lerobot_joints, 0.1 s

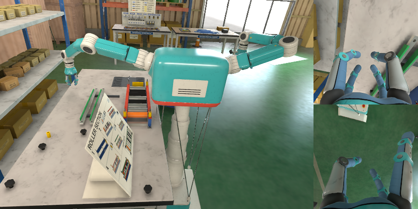R joints 57 117 -43 131 -62 87 -113, 275 -423 1140, 1 0 -100, 84 -54 1, 32, tips 0 -23 123, 92 0 112, 0 23 123, -94 0 111. L joints 69 103 -117 57 -44 61 -72, 243 792 957, 0 0 -100, 91 -41 0, 36, tips 0 25 123, 25 0 123, 0 -25 123, -25 0 123. Torso joints 497. Base. Camera -1133 232 1586, 87 -5 -49, -2 -100 6
{"right_j1.pos": 57.5, "right_j2.pos": 117.5, "right_j3.pos": -42.5, "right_j4.pos": 130.7, "right_j5.pos": -61.9, "right_j6.pos": 87.1, "right_j7.pos": -112.7, "right_grip.pos": 25, "right_thumb_x.pos": 0.0, "right_thumb_y.pos": -22.5, "right_thumb_z.pos": 123.2, "right_index_x.pos": 92.2, "right_index_y.pos": 0.0, "right_index_z.pos": 112.0, "right_middle_x.pos": 0.0, "right_middle_y.pos": 22.6, "right_middle_z.pos": 123.0, "right_ring_x.pos": -93.8, "right_ring_y.pos": 0.0, "right_ring_z.pos": 110.7, "left_j1.pos": 68.6, "left_j2.pos": 103.2, "left_j3.pos": -116.9, "left_j4.pos": 57.4, "left_j5.pos": -44.4, "left_j6.pos": 61.3, "left_j7.pos": -72.3, "left_grip.pos": 29, "left_thumb_x.pos": 0.0, "left_thumb_y.pos": 24.7, "left_thumb_z.pos": 122.8, "left_index_x.pos": 24.7, "left_index_y.pos": 0.0, "left_index_z.pos": 123.5, "left_middle_x.pos": 0.0, "left_middle_y.pos": -24.8, "left_middle_z.pos": 122.8, "left_ring_x.pos": -25.0, "left_ring_y.pos": 0.0, "left_ring_z.pos": 123.4, "t1.pos": 497.0, "forward.pos": 0.0, "left.pos": 0.0, "turn_left.pos": 0.0}

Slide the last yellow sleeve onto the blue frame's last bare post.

{"right_j1.pos": 57.5, "right_j2.pos": 117.5, "right_j3.pos": -42.5, "right_j4.pos": 130.8, "right_j5.pos": -62.0, "right_j6.pos": 87.0, "right_j7.pos": -112.7, "right_grip.pos": 26, "right_thumb_x.pos": 0.0, "right_thumb_y.pos": -22.5, "right_thumb_z.pos": 123.2, "right_index_x.pos": 96.1, "right_index_y.pos": 0.0, "right_index_z.pos": 108.1, "right_middle_x.pos": 0.0, "right_middle_y.pos": 23.3, "right_middle_z.pos": 122.6, "right_ring_x.pos": -96.9, "right_ring_y.pos": 0.0, "right_ring_z.pos": 107.6, "left_j1.pos": 68.6, "left_j2.pos": 103.6, "left_j3.pos": -116.9, "left_j4.pos": 57.8, "left_j5.pos": -44.5, "left_j6.pos": 61.2, "left_j7.pos": -72.4, "left_grip.pos": 29, "left_thumb_x.pos": 0.0, "left_thumb_y.pos": 24.7, "left_thumb_z.pos": 122.8, "left_index_x.pos": 24.8, "left_index_y.pos": 0.0, "left_index_z.pos": 123.4, "left_middle_x.pos": 0.0, "left_middle_y.pos": -24.8, "left_middle_z.pos": 122.7, "left_ring_x.pos": -25.1, "left_ring_y.pos": 0.0, "left_ring_z.pos": 122.9, "t1.pos": 497.0, "forward.pos": -1.5, "left.pos": -1.9, "turn_left.pos": 4.7}
